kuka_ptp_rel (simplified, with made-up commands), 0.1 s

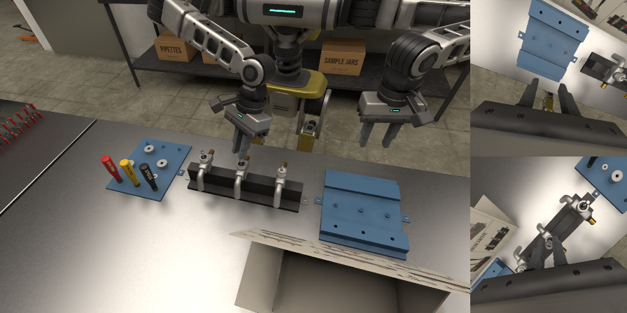R joints 105 3 -111 84 -90 77 -72, 484 12 1022, 28 -15 -95, -47 -88 0, 15. L joints 104 72 -99 117 -85 92 -119, 378 313 1057, 0 0 -100, 29 -96 0, 40. Torso joints 478. Base. Camera 896 223 1498, -60 -33 -73, -40 91 -8

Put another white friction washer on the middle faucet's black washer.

R: PTP_REL {A1 -0.31, A2 -0.09, A3 -0.22, A4 -0.06, A5 -0.26, A6 -0.25, A7 0.14}
R: GRIP(0.0)
